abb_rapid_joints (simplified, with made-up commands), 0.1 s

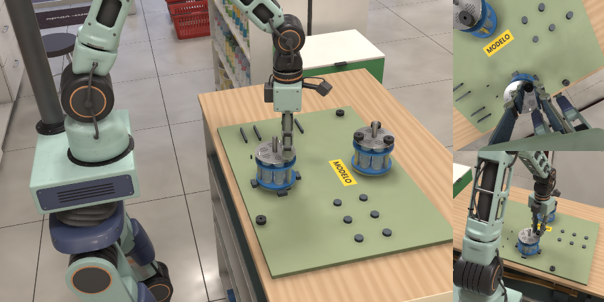R joints -3 23 -11 116 6 42 6, 454 -50 134, 0 0 -100, -31 -95 0, 25. Torso joints 438. Base. Camera 148 -1032 832, 13 82 -56, 98 -20 -7
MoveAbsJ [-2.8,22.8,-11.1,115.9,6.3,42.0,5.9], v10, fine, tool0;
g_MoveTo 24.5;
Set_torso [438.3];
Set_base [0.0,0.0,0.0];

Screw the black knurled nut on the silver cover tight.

MoveAbsJ [-2.3,22.7,-10.4,115.9,5.9,42.0,2.8], v30, fine, tool0;
g_MoveTo 14.8;
Set_base [-0.1,0.1,0.0];
